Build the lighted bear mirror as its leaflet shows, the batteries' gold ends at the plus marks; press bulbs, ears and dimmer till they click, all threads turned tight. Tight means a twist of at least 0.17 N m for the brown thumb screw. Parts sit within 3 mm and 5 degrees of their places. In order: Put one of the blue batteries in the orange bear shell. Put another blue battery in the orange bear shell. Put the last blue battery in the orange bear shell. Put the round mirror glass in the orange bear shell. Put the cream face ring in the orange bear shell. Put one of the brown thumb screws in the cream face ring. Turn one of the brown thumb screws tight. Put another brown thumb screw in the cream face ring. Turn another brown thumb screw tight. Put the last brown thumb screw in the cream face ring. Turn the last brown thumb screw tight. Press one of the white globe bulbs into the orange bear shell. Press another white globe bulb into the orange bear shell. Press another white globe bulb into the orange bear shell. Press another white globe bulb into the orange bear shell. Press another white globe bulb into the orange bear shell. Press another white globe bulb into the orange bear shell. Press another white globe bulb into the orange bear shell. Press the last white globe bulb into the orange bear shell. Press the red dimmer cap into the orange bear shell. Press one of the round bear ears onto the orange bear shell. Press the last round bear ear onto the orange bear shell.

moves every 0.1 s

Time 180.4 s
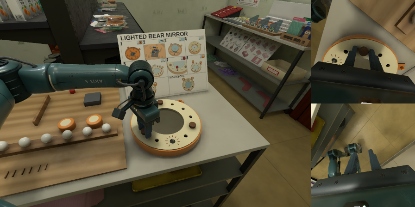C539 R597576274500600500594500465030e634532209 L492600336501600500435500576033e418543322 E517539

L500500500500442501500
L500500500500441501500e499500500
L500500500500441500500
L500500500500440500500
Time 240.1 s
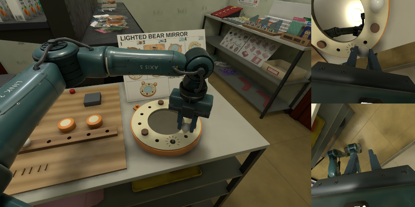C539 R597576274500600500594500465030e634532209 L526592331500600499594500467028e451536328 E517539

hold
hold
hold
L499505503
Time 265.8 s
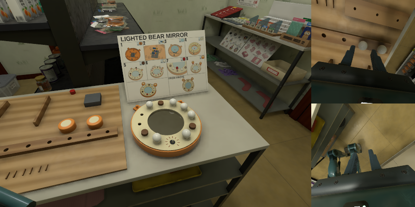C539 R597577274500600500594500465030e634532209 L363594318500600500403500476044e371546243 E517539

hold
L501500500
hold
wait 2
L500511499e500503500
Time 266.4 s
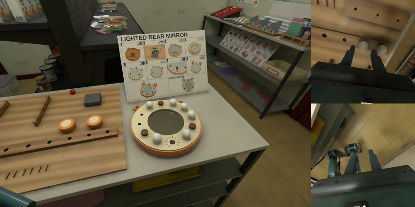C539 R597577274500600500594500465030e634532209 L363594318500600500403500476044e371546243 E517539

L500522498e500504499
L500525499e500503499
L501520500e500501500
L500512500e500500501
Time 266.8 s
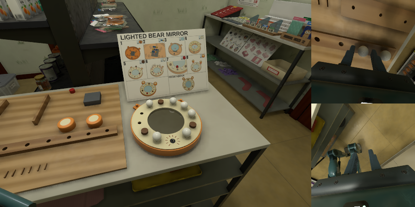C539 R597575274500600500594500465030e634532209 L363601317500600500403500476044e371546242 E517539

L500504500e500500501
Le500500501
L500500500500500500460
L500500500500500500460
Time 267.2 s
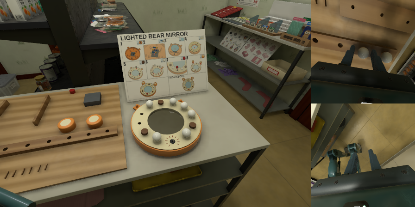C539 R597576274500600500594500465030e634532209 L363603317500600500403500476040e371546242 E517539

L500500500500500500460
hold
hold
hold
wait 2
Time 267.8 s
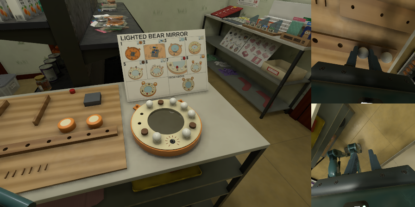C539 R597576274500600500594500465030e634532209 L363603317500600500403500476028e371546242 E517539

L500484500
L503471501
L520474507e499499507
L540484514e499501515
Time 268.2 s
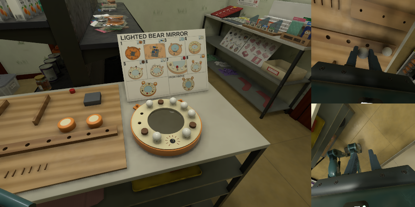C539 R597575274500600500594500465030e634531210 L369593319500600500403500476028e371545244 E517539

L554491518499501500500e499499522
L560495520e499494528
L562499521e501495534
L564498521500501499500e503495540
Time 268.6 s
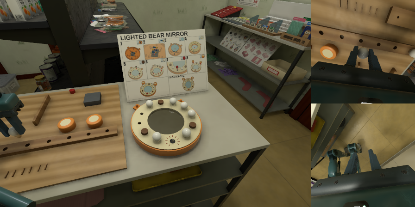C539 R597576274500600500594500465030e634532209 L395592328500600500403500477028e370544255 E517539

L563497521e506492544
L563498521500501499500
L563498522500501499500
L563498521500501500500
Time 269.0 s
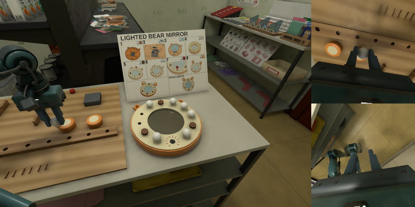C539 R597576274500600500594500465030e634532209 L422591338500600500402500478028e375541276 E517539

L562498521500501500500
L562497521e531489552
L563497522500501499500
L562497522
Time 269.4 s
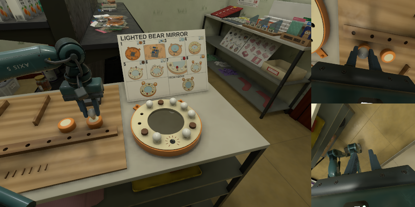C539 R597576274500600500594500465030e634532209 L449589347500600499402500480028e387537299 E517539

L562499521500501500500
L563498522
L561498522501501500500
L558501521
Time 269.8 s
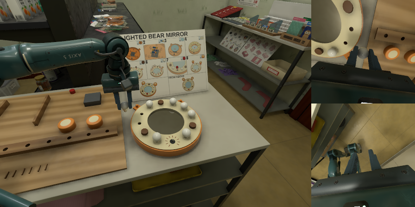C539 R597576274500600500594500465030e634532209 L476589356500600499402500481028e409535317 E517539

L545508516
L529513511501501499500
L513510506
hold
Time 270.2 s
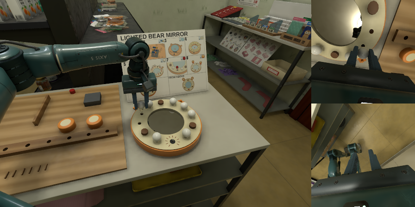C539 R597576274500600500594500465030e634532209 L487593360501600500402500482028e422536323 E517539

L500500500500500500500
hold
L500501500
L499504500
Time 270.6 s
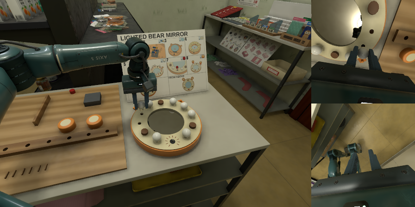C539 R597576274500600500594500465030e634532209 L487593360500600499402500482028e422536323 E517539

L499507500
L499508500
L499507501
L500506501
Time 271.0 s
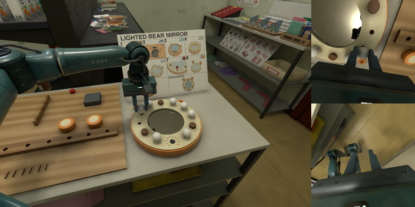C539 R597576274500600500594500465030e634532209 L487596360500600499402500482028e422538323 E517539

L500505500
L500504500
L500503500
L500502500
